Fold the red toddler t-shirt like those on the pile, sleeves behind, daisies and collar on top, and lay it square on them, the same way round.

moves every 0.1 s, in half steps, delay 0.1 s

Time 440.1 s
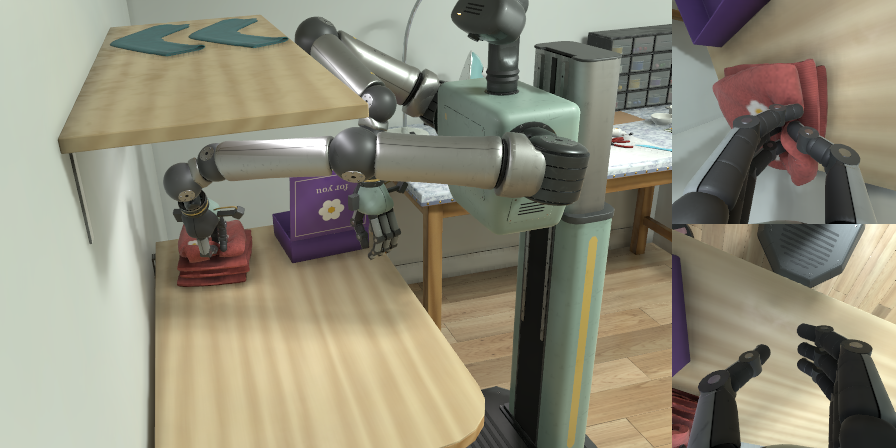C525 R511668575500600499562499421030t500475645i523523647m500523646r477522647e487566638 L422667588507584554489554417001t500512642i523511641m500494648r477504644e504602537

L512506492
L511506494
L510504495
L508504497
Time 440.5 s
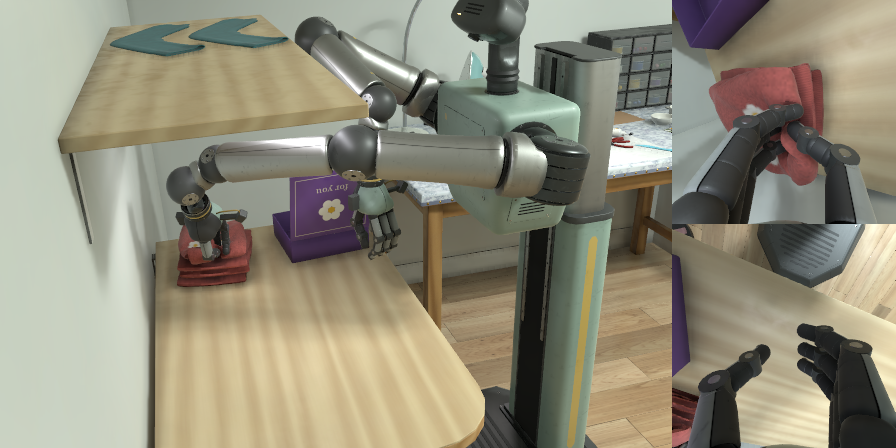C525 R511668575500600499562499421030t500475645i523523647m500523646r477522647e487566638 L423668587507584554489554417001t500512642i523511641m500494648r477504644e503600534

hold
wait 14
Lt500489495i500495501m500512494r500501499
L505498498t500501499i500486503m500498497r500487502
Lt500512502i500474505m500485499r500479503
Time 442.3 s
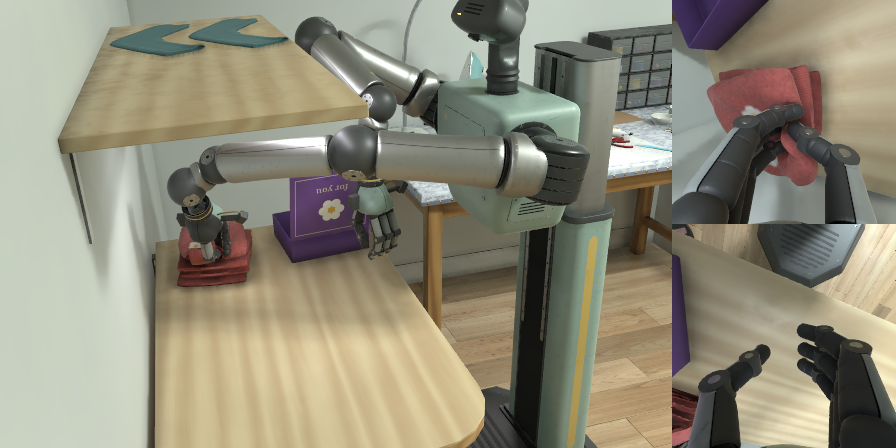C525 R511668575500600499562499421030t500475645i523523647m500523646r477522647e487566638 L423669586507584554489554417001t500512642i523510641m500494648r477504644e503600533

Lt500515502i500470504m500487498r500475502
Lt500517503i500476503m500482499r500479501
L504498500t500509502i500484502m500489500
Lt500504501i500492501m500494501
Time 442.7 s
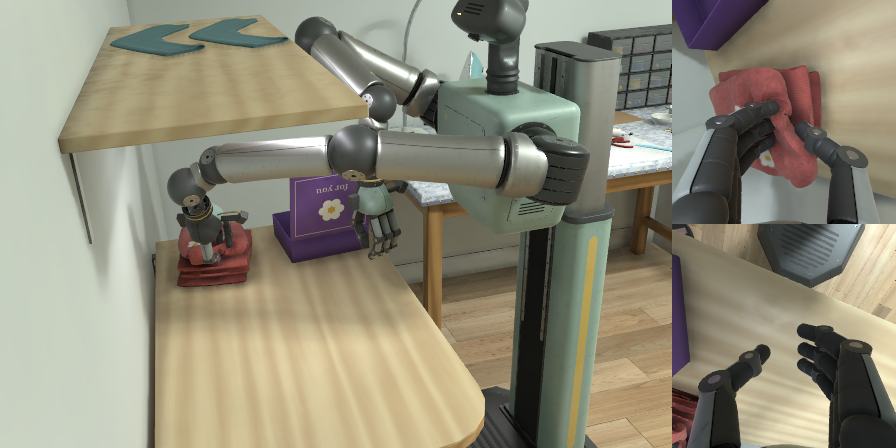C525 R511668575500600500562499421030t500475645i523523647m500523646r477522647e487566638 L424669586507584554489554417025t500524644i523483646m500481646r477481646e503600533

Lm500498500
hold
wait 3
L505498498
hold
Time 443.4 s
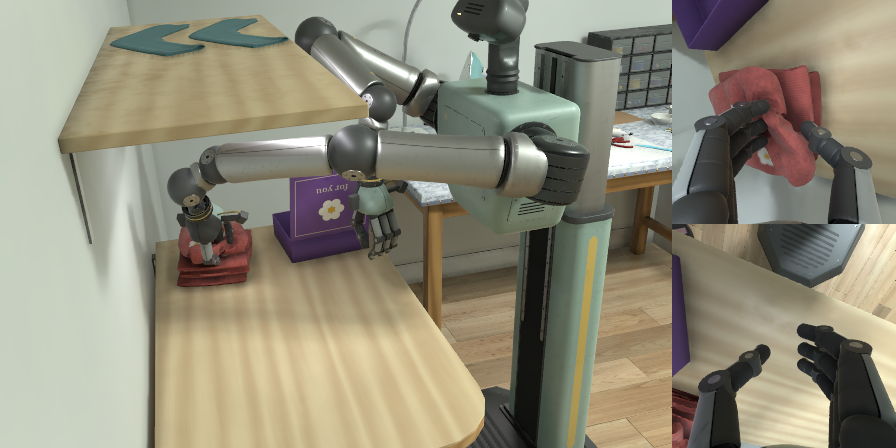C525 R511668575500600499562499421030t500475645i523523647m500523646r477522647e487566638 L424669586507584554489554417036t500528645i523475647m500474646r477474646e503600533

L503496497
hold
hold
L505496498
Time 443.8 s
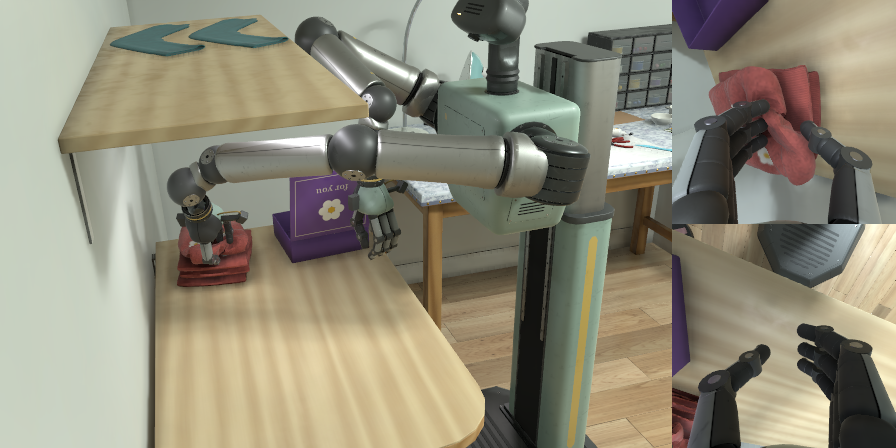C525 R511668575500600499562499421030t500475645i523523647m500523646r477522647e487566638 L424668586507584554489554417036t500528645i523475647m500474646r477474646e503600533

L506496496
L505496493
L504496491500498500500
L505496487500496500500
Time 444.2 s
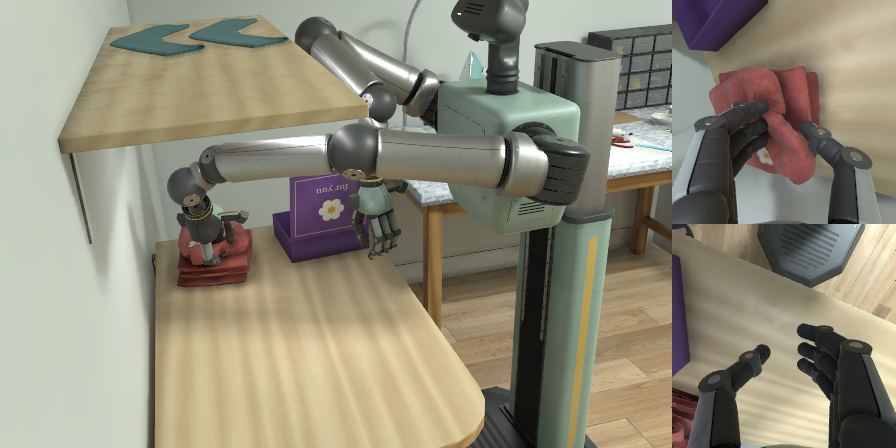C525 R511668575500600499562499421030t500475645i523523647m500523646r477522647e487566638 L424668585507584554490554417036t500528645i523475647m500474646r477474646e503599532

L505496483
L505496481500496500500
L505496481500496500500
L507494481500496500500
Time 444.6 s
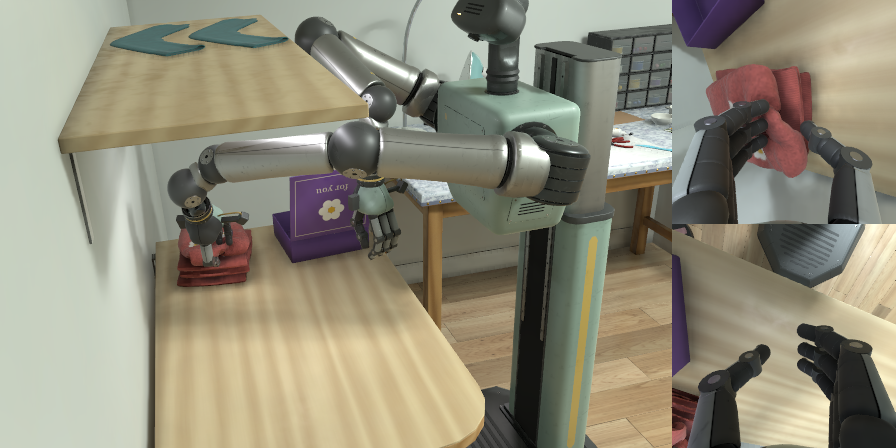C525 R511668575500600499562499421030t500475645i523523647m500523646r477522647e487566638 L424668581505584554492554416036t500528645i523475647m500474646r477474646e504597528

L507494483500494500500
L504494484500494500500
L505492487502496501500
L509488488502494501500
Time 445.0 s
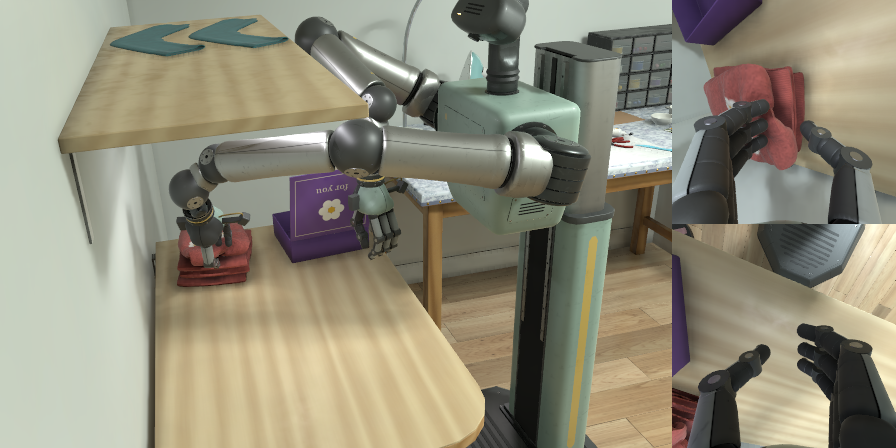C525 R511668575500600499562499421030t500475645i523523647m500523646r477522647e487566638 L424667578503584554495554416036t500528645i523475647m500474646r477474646e504595523

L511482489502492501500
L510478491502492501500
L512472492503492499500
L512470492503490499500
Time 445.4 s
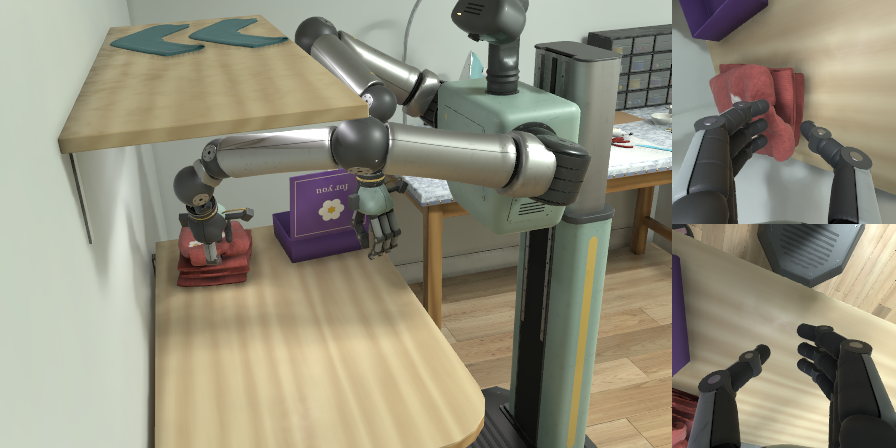C525 R511668575500600500562499421030t500475645i523523647m500523646r477522647e487566638 L426663576500583556500556417036t500528645i523475647m500474646r477474646e505591517

L511472494504492500500
L510474495504492500500
L510478495502494501500
L508482497502496501500
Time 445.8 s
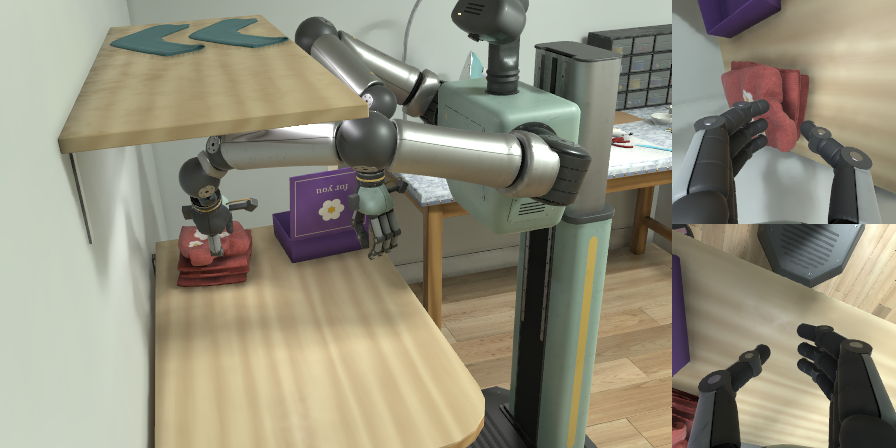C525 R511668575500600500562499421030t500475645i523523647m500523646r477522647e487566638 L428657575496582558505558419036t500528645i523475647m500474646r477474646e508587510

L505488498
hold
hold
hold
hold
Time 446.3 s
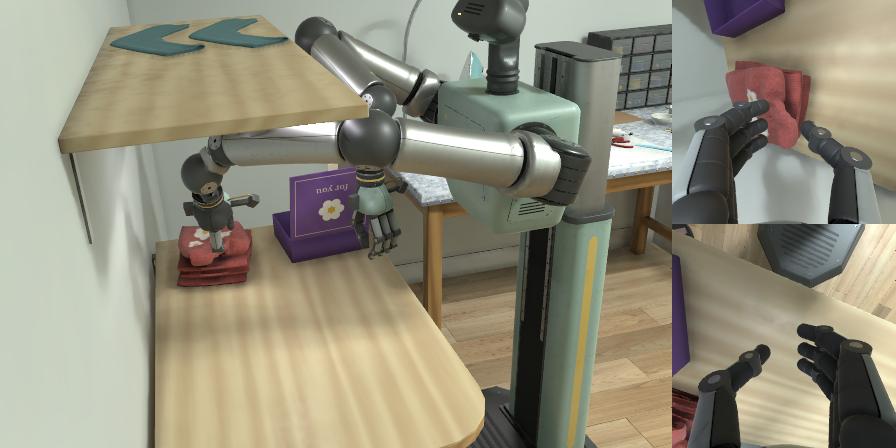C525 R511668575500600500562499421030t500475645i523523647m500523646r477522647e487566638 L428655574495581558506558419036t500528645i523475647m500474646r477474646e509586507

L502498501
L501500503
L501500503
hold
hold
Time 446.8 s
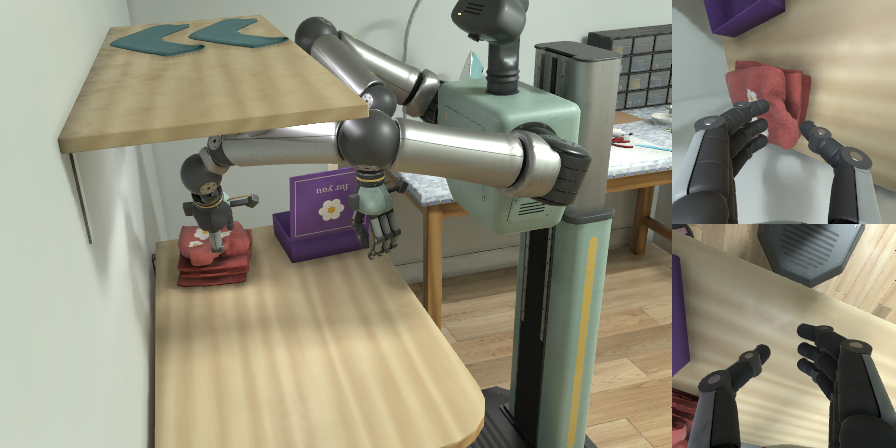C525 R511668575500600500562499421030t500475645i523523647m500523646r477522647e487566638 L428655575496581558506558419036t500528645i523475647m500474646r477474646e508586508

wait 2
Re502506505 L503496499e501502503
R502496501e505510509 Le503508503
Re509512510 L502496501500498500500e502514505
R503496499e511514511 Le502518507
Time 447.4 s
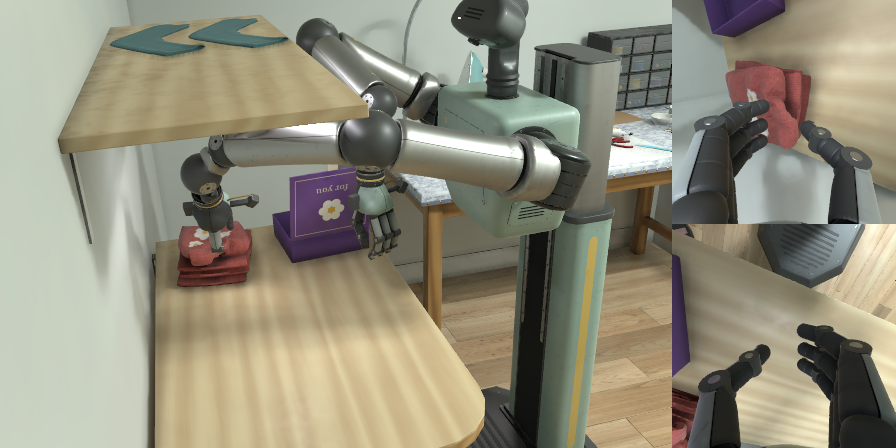C525 R511667575500600500562499421030t500475645i523523647m500523646r477522647e488567639 L428655575495581558506559419036t500528645i523475647m500474646r477474646e509587508

Re511518511 Le503522510
Re512520513 Le503522510
Re515520512 Le504524512
Re515522512 Le504524512
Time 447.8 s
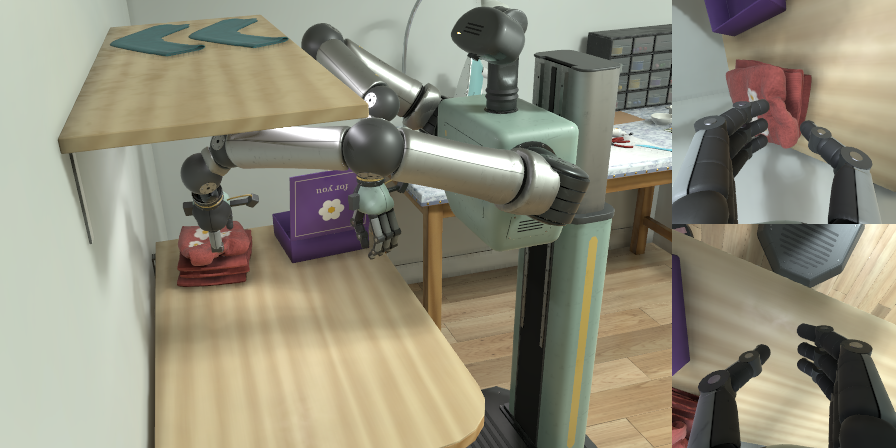C525 R511667575500600499562499421030t500475645i523523647m500523646r477522647e490571642 L428655575495581558507559419036t500528645i523475647m500474646r477474646e510590509

Re513522511 Le504524512
R503500499e512520509 L503498499e502522511
R503500499e510516506 L503500499e502520511
Re507514505 Le501516509
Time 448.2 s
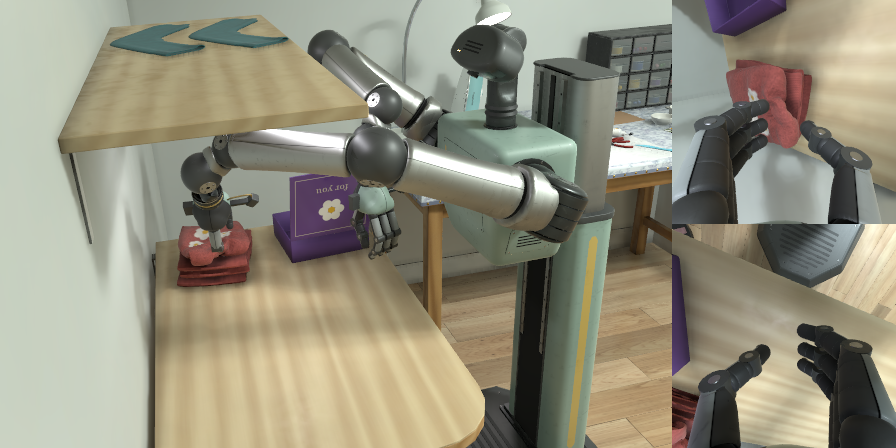C525 R511667574500600499562499421030t500475645i523523647m500523646r477522647e493575644 L428655575495581558507559419036t500528645i523475647m500474646r477474646e511595510

R502500501
Re502506501 Le497510507
hold
hold
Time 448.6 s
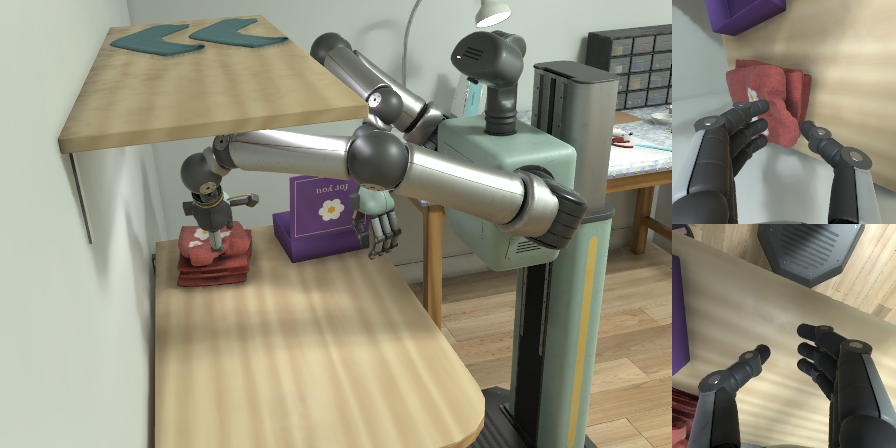C525 R511668575500600500562499421030t500475645i523523647m500523646r477522647e495577645 L428655575495581558507558419036t500528645i523475647m500474646r477474646e512597511

hold
hold
R499500497t500498500i500502500m500502500r500503500 L511500487
R496500494t500495500i500505500m500505500r500506500 L519502473498498499500
R491500490t500491500i500509500m500509500r500509500 L525500458496496500500
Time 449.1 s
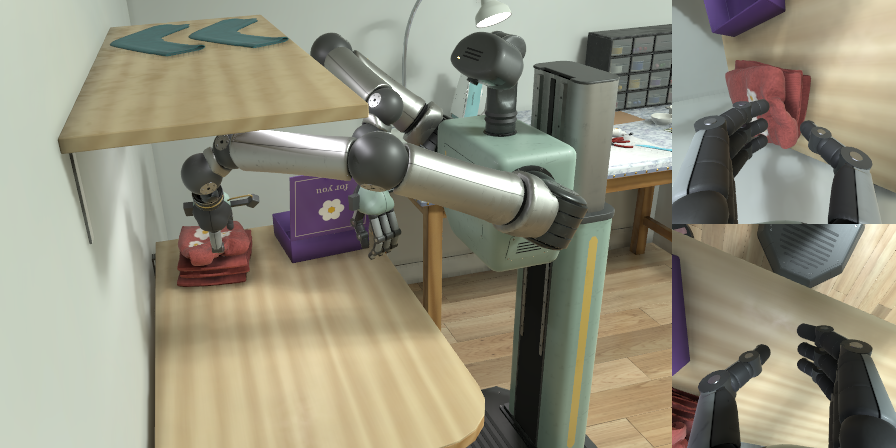C525 R510668574500600499562499421031t500475645i523523647m500523646r477523647e495577645 L429655574495581558507558419036t500528645i523475647m500474646r477474646e512597510

R489500489t500489500i500511500m500511500r500511500 L530502452494496500500
R487498490t500488500i500512500m500512500r500512500 L532502446494496500500
R483498489t500487500i500512500m500512500r500512500 L533502442492496499500
R481498488t500487500i500512500m500512500r500512500 L537502439492496499500e530480456
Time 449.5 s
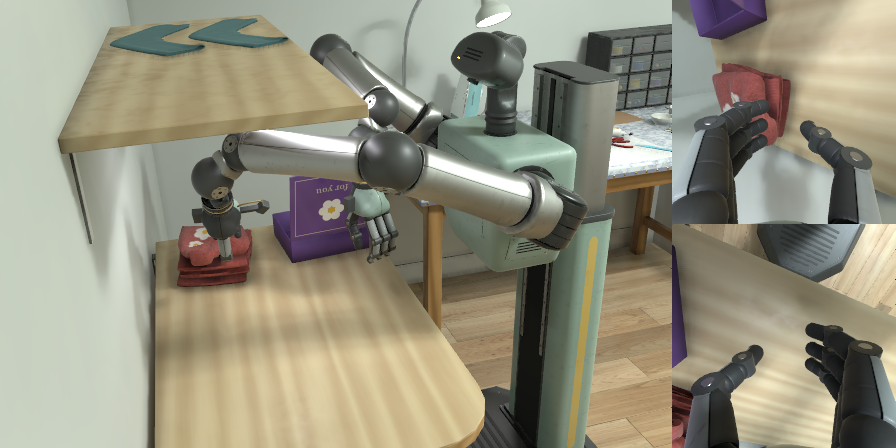C525 R508668572501600500562499421051t500465645i523534647m500534647r477534647e495577644 L434656564493583555510555417036t500528645i523475647m500474646r477474646e517593499

R477498489500502500500t500487500i500512500m500512500r500512500 L540502436493494497500e533480455
R470498488500504500500t500487500i500512500m500512500r500512500 L540502436493494497500
R463498485499504502500t500487500i500512500m500512500r500513500e507492488 L538502435492496499500
R456496485499504502500t500489500i500510500m500510500r500511500e517482485 L539504438492496499500
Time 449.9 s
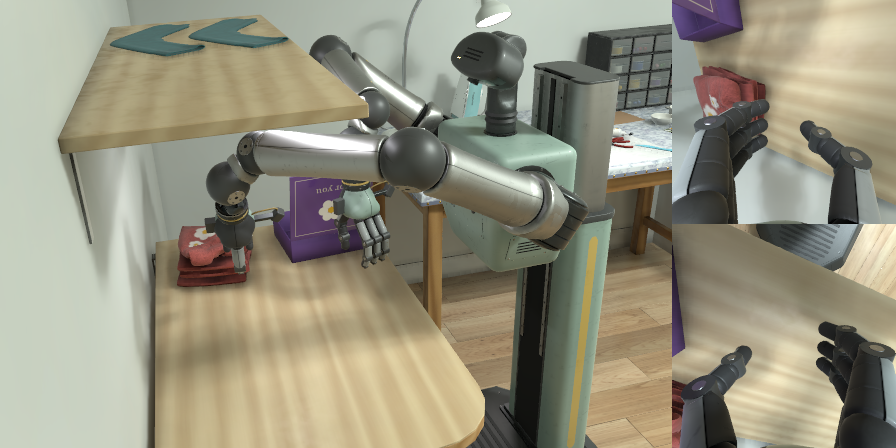C525 R502667570501600500560499420079t500452645i523548647m500548647r477547647e494578642 L442657550492586550514550415036t500528645i523475647m500474646r477474646e524589489

R455494484499506502500e510488485 L540502441492496499500
R452494485499506502500r500503499e501498481 L538502442491496496500
R449496487500506500500e497504480 L537502444491496496500
R448496486500508500500 L539504440490494498500
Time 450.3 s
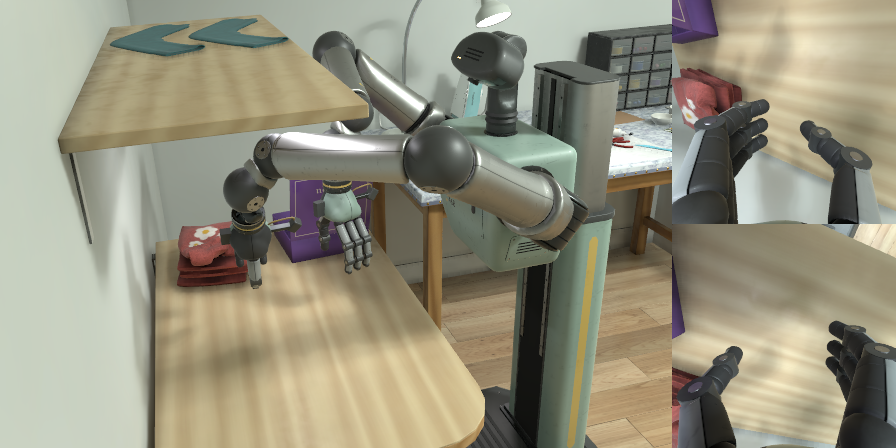C525 R492667566500600500557500418098t500442645i523557647m500557647r477558647e496575639 L451658536492589544517545412036t500528645i523475647m500474646r477474646e532586480

R449494487499508502500 L542504437490496498500
R449494487499508502500 L546504432489496496500
R449494488499506502500 L546504432489494496500e532498474
R447492492501506503500 L545506434488496497500e529506470
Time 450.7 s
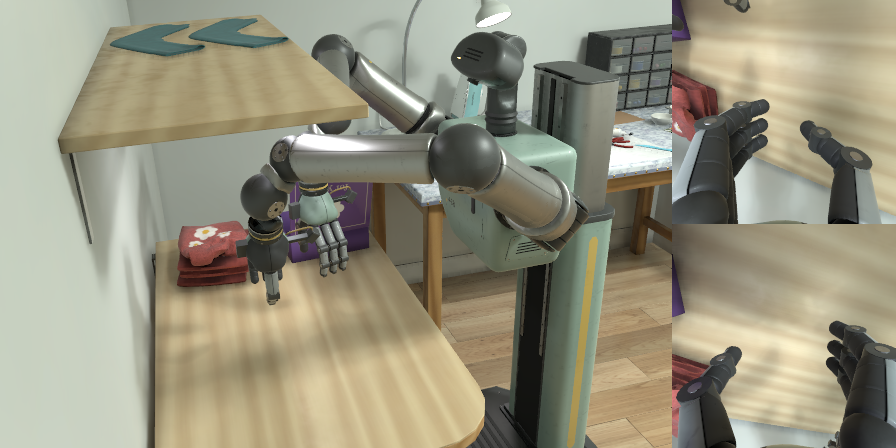C525 R480666562500600500552500415099t500441645i523558647m500558647r477558647e495576635 L460659521492592537521538410036t500528645i523475647m500474646r477474646e541584473

R444490495500508500500 L545506434488496497500e525512469
R439488497500508500500 L544504436489496496500e525508473
R435486502499508502500 L543504440489496496500
R433484506499510502500 L539504444488496497500
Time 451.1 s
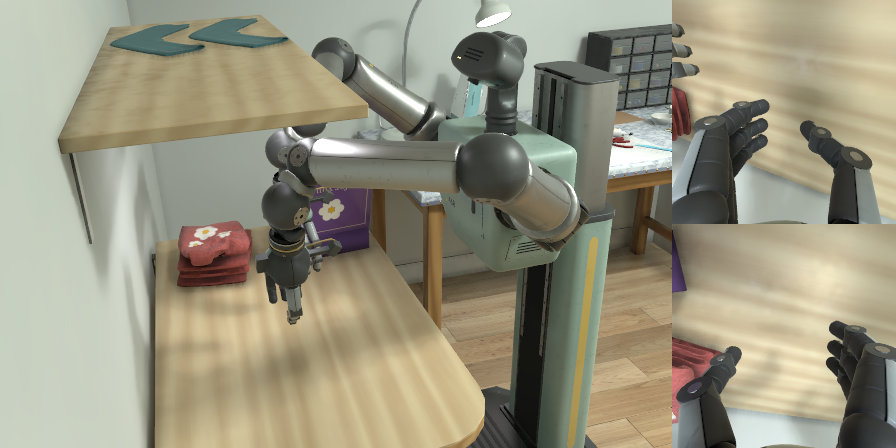C525 R467665561501600501548500412099t500441645i523558647m500558647r477558647e495577629 L469661506492595529525530408036t500528645i523475647m500474646r477474646e549586465

R435484507499510502500 L537504450488496497500
R439484508499508502500 L533502455491496496500
R448486507499506502500 L527502463493496497500
R459488505499506502500 L522500472494498498500
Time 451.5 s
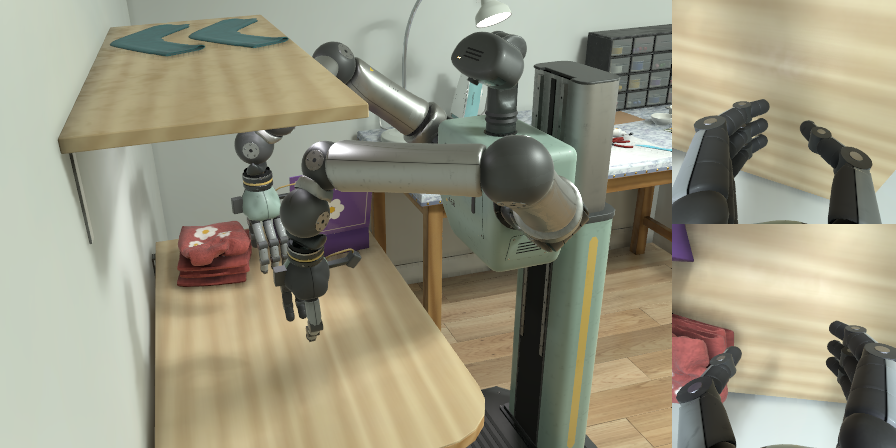C525 R452662561500600500541500409099t500441645i523558647m500558647r477558647e495579624 L477662494494597522529523407036t500528645i523475647m500474646r477474646e556586461

R472490506 L517500479494500498500
R485494505500502500500 L510500491
hold
hold
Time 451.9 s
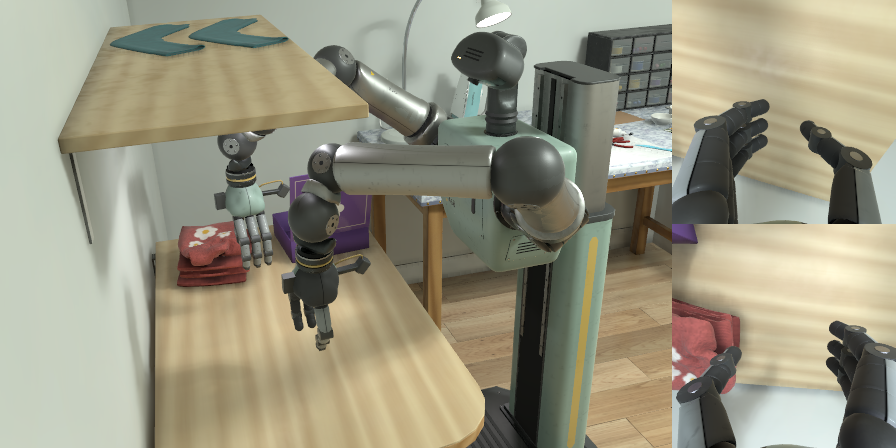C525 R445660562500600500538500408099t500441645i523558647m500558647r477558647e495580620 L481663489495598519530519406036t500528645i523475647m500474646r477474646e558586460

hold
hold
hold
R502500505 L499496504
hold
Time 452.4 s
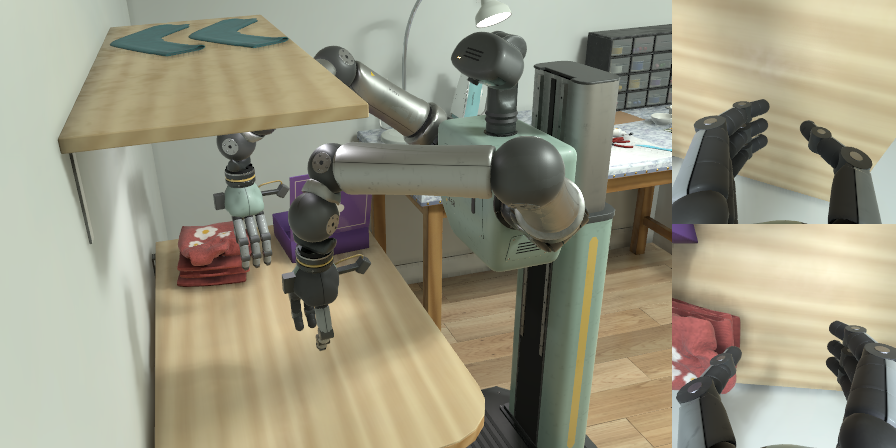C525 R445660562500600500538500408099t500441645i523558647m500558647r477558647e496580620 L481663489495598518530519406036t500528645i523475647m500474646r477474646e558586460

hold
hold
hold
R495496513
R484496524500502500500
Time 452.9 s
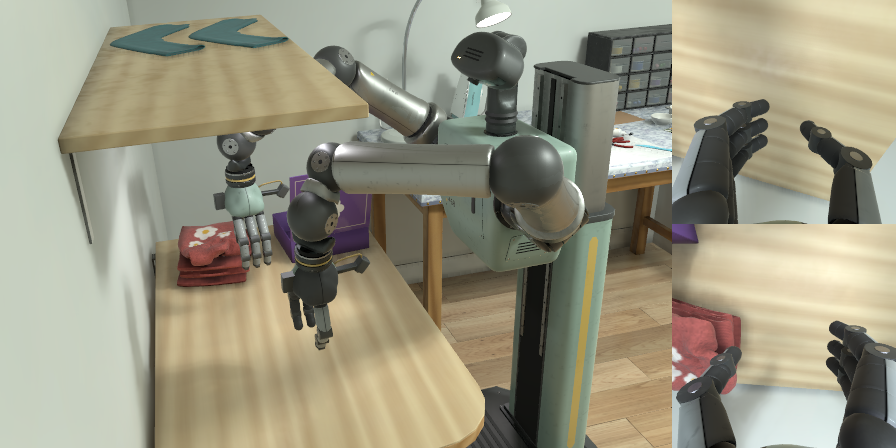C525 R445660562500600500538500408099t500441645i523558647m500558647r477558647e495580620 L481663489495598518530519406036t500528645i523475647m500474646r477474646e558586460

R477494532
R473494537500504500500
R469492540e500500504
R468494543499504502500
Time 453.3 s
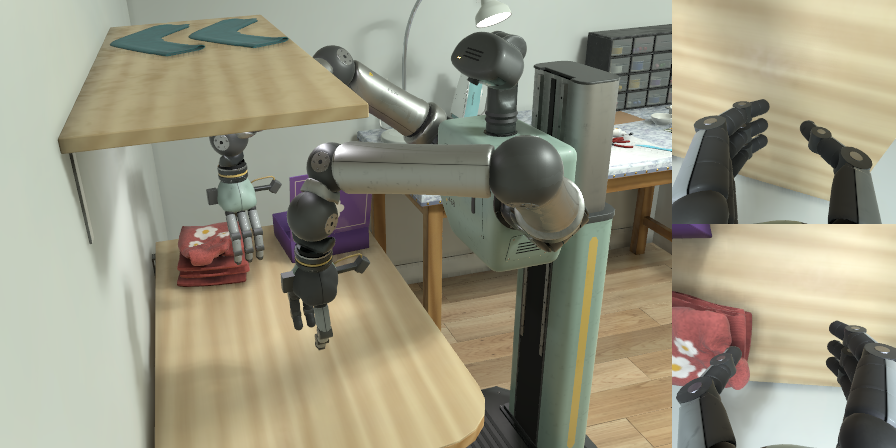C525 R440659568500600500537500407099t500441645i523558647m500558647r477558647e495580622 L481663489495598518530519406036t500528645i523475647m500474646r477474646e558586460

R467492547499504502500
R466494549500504500500
R472496545500504500500
R477496543500506500500
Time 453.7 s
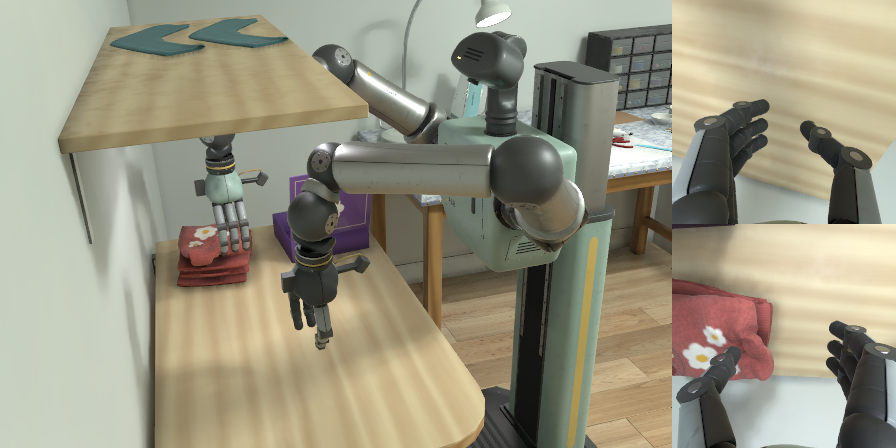C525 R432658578500600500534500406099t500441645i523558647m500558647r477558647e494580625 L481663489495598518530519406036t500528645i523475647m500474646r477474646e558586460

R482496545
R484498547500504500500
R484500547500506500500
R483500549500506500500
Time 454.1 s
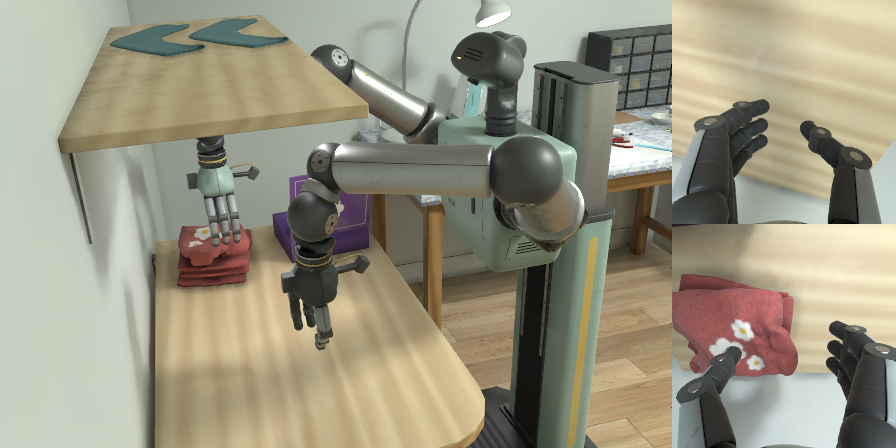C525 R427658587500600500531500405099t500441645i523558647m500558647r477558647e493580629 L481663489495598518530519406036t500528645i523475647m500474646r477474646e558586460

R485500548502506501500
R488500547501506503500
R488498541499504502500
R490498537500504500500
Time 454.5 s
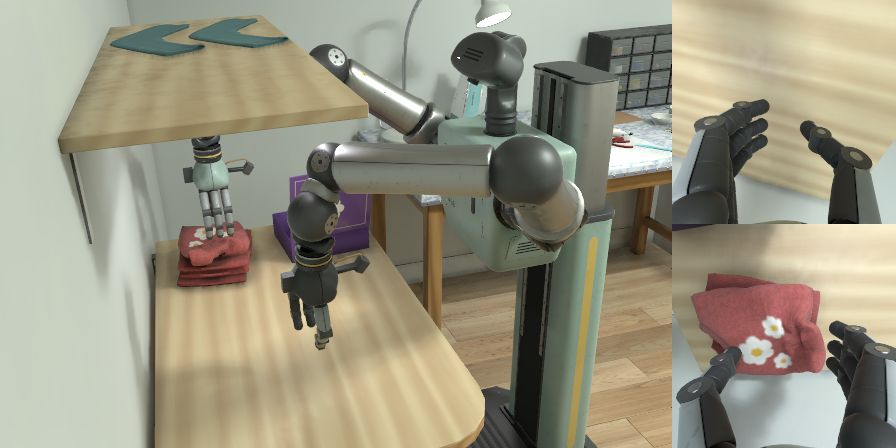C525 R423658597500600501526501403099t500441645i523558647m500558647r477558647e492581634 L481663489495598518530519406036t500528645i523475647m500474646r477474646e558586460

R493500529500504500500
R496500520
R499500513
hold
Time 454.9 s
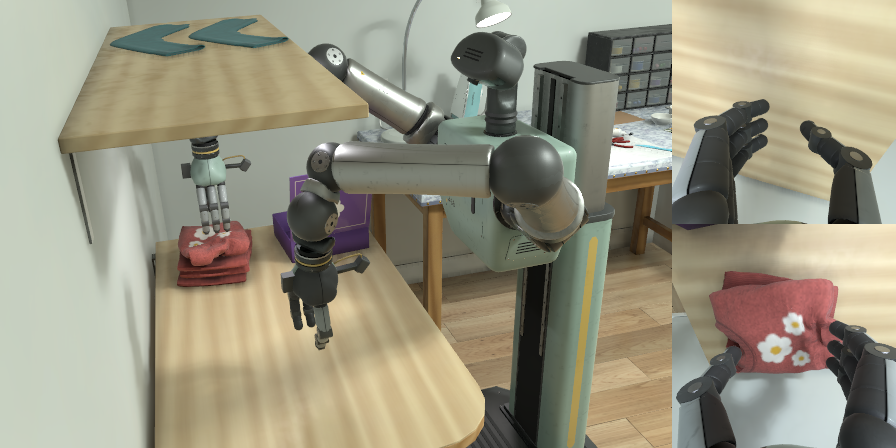C525 R421659604500600500524500403099t500441645i523558647m500558647r477558647e491581637 L481663489495598518530519406036t500528645i523475647m500474646r477474646e558586460

hold
hold
R504502501500506500500
R504504500500512500500
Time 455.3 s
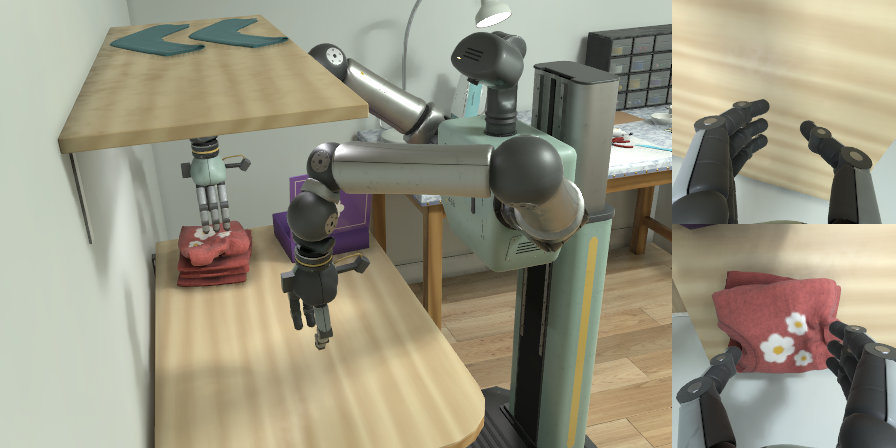C525 R421659604500600500523500403099t500441645i523558647m500558647r477558647e491581637 L481663489495598518530519406036t500528645i523475647m500474646r477474646e558586460

R504508500500514500500
R504510500500514500500
R506512500500514500500
R506512502500510500500
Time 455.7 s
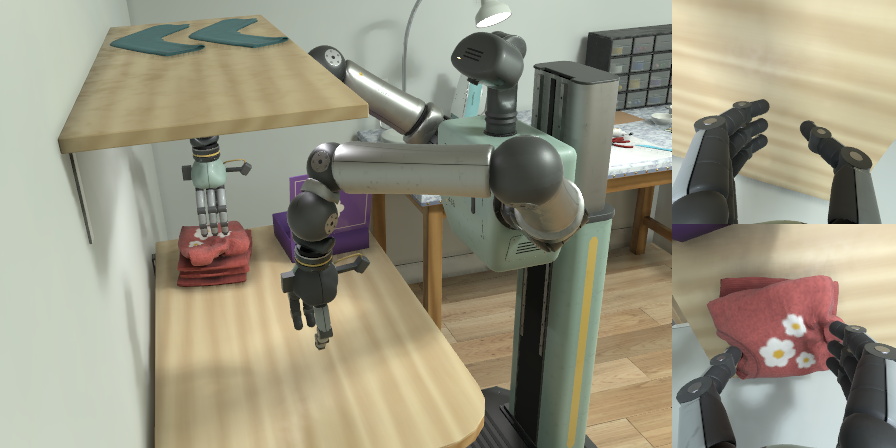C525 R422661604500600501513501401099t500441645i523558647m500558647r477558647e490582638 L481663489495598518530519406036t500528645i523475647m500474646r477474646e558586460

R503512503500506500500
R502512501
R502512501
R501512503498502499500
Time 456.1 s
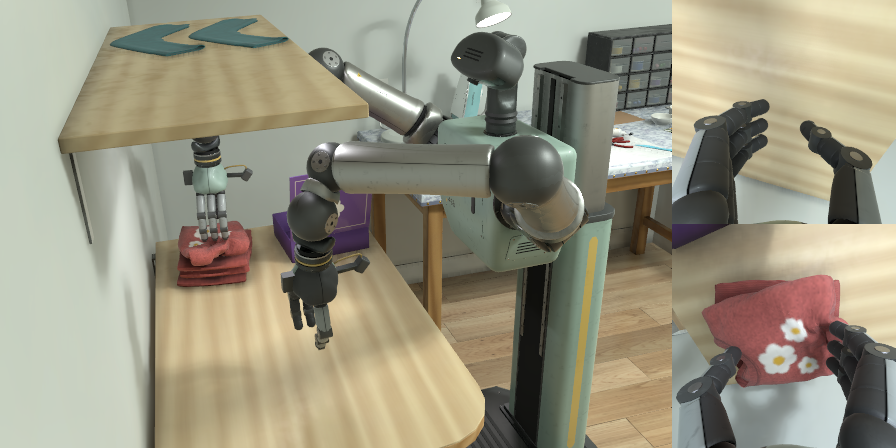C525 R422664603500600501509501400099t500441645i523558647m500558647r477558647e489584639 L481663489495598518530519406036t500528645i523475647m500474646r477474646e558586460

R503514503e497504501
R504514501
R502512501
R502510501499500502500
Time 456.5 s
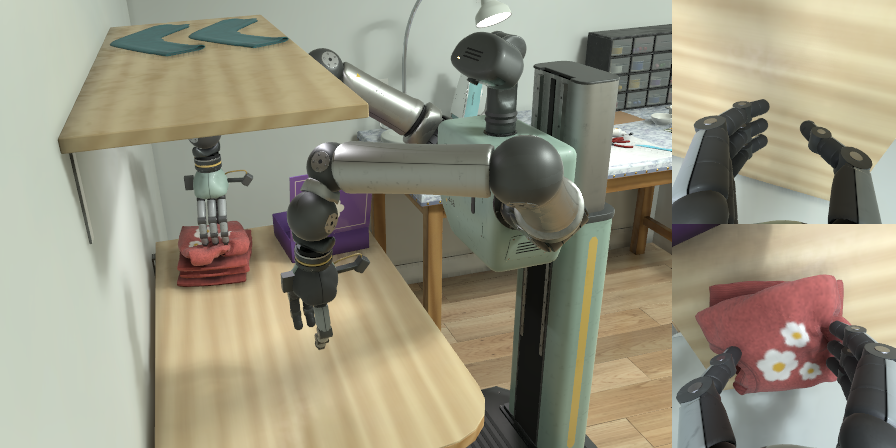C525 R422667604501600500508500400099t500441645i523558647m500558647r477558647e489584641 L481663490495598518530519406036t500528645i523475647m500474646r477474646e558586460

R502508501
R501504503
R501502503
hold
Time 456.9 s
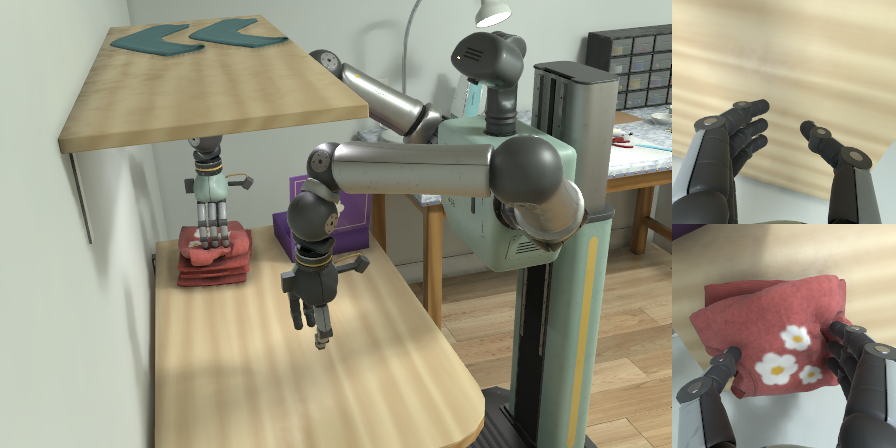C525 R422668604500600500508500400099t500441645i523558647m500558647r477558647e488585642 L481663489495598518530519406036t500528645i523475647m500474646r477474646e558586460

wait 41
R503502503
R503504503500502500500
R502504501
R502504501500502500500
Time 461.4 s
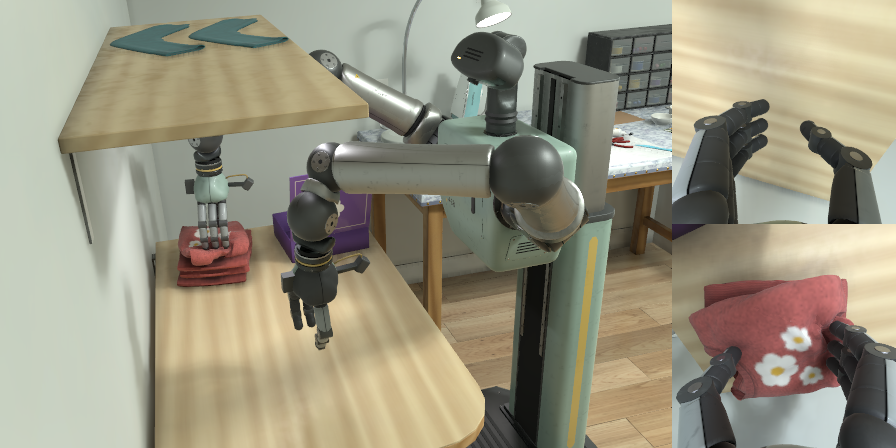C525 R422669604500600500507500400099t500441645i523558647m500558647r477558647e488585642 L481663489495598518530519406036t500528645i523475647m500474646r477474646e558586460

R504502501500502500500
R504500501500504500500
R504498501500508500500
R506500502500510500500
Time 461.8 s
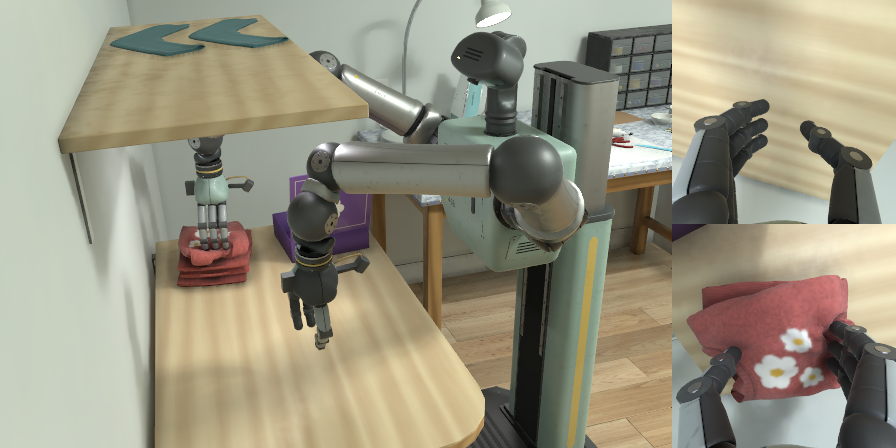C525 R422670604500600500505500400099t500441645i523558647m500558647r477558647e488586642 L481663489495598518530519406036t500528645i523475647m500474646r477474646e558586460

R506500502500510500500
R506500502500512500500
R506498502500512500500
R506498502500510500500
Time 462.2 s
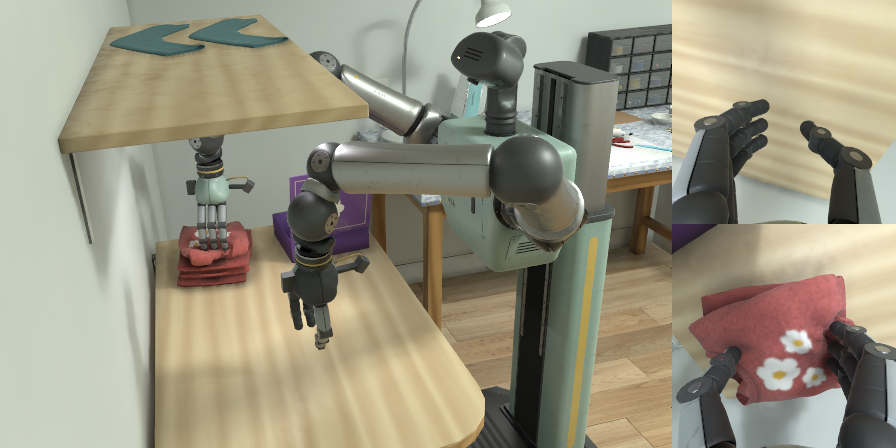C525 R423670604500600500497500400099t500441645i523558647m500558647r477558647e488586643 L481663489495598518530519406036t500528645i523475647m500474646r477474646e558586460

R504500501499508502500
R504500501499506502500
hold
hold
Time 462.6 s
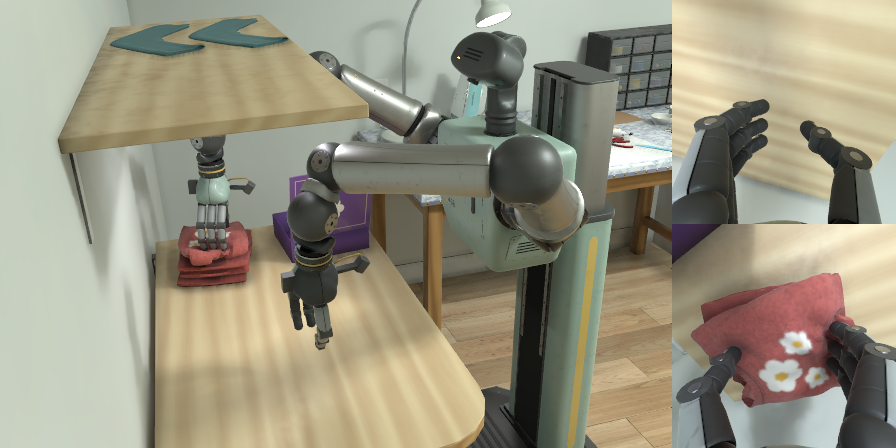C525 R423670604500600500491500400099t500441645i523558647m500558647r477558647e488586644 L481663489495598518530519406036t500528645i523475647m500474646r477474646e558586460

R502500501498500499500
R502502501496500500500
R503504503496500500500
R503506503496502500500
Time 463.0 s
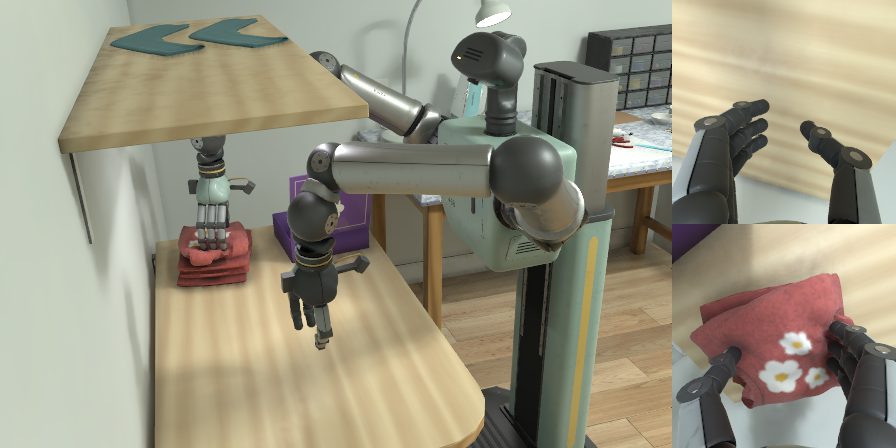C525 R423670604500600499490499400099t500441645i523558647m500558647r477558647e488587645 L481663489495598518530519406036t500528645i523475647m500474646r477474646e558586460

R504504501494502500500
R504502501
Rt500499499
R502502501499504502500
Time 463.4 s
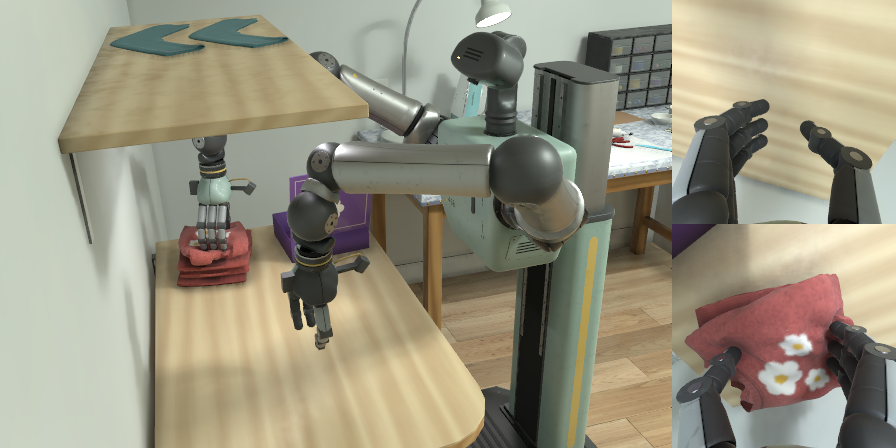C525 R423671604500600495489495401099t500441645i523558647m500558647r477558647e487587648 L481663490495598518530519406036t500528645i523475647m500474646r477474646e558586460

R504500501499506502500
R504500501500508500500
R504500501500508500500
R506500500500510500500
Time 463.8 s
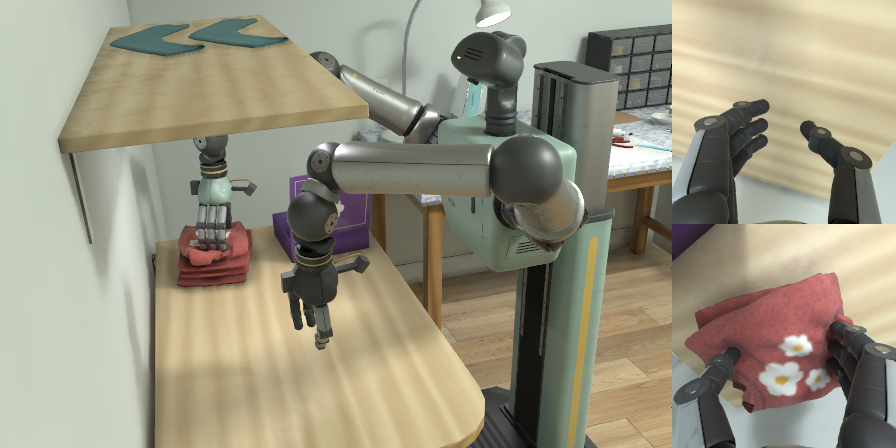C525 R424671604499600495486495401100t500440644i523558647m500558647r477558646e487588649 L481663490495598518530519406036t500528645i523475647m500474646r477474646e558586460

R506498500498510499500
R506500502498510499500
R504500501500510500500
R504498501500508500500t500500501
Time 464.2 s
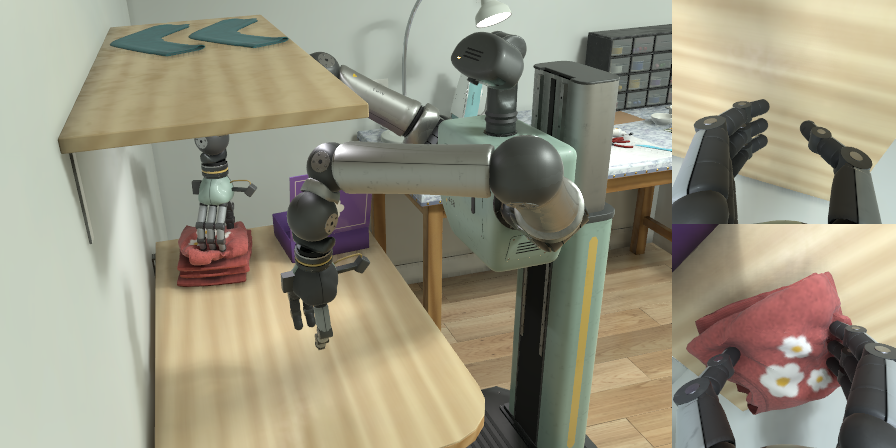C525 R424671604499600495478495403100t500440644i523558647m500558647r477558646e487588651 L481663490495598518530519406036t500528645i523475647m500474646r477474646e558586460

R504498501500506500500t500501501
R504500501500504500500
hold
R502498501500502500500
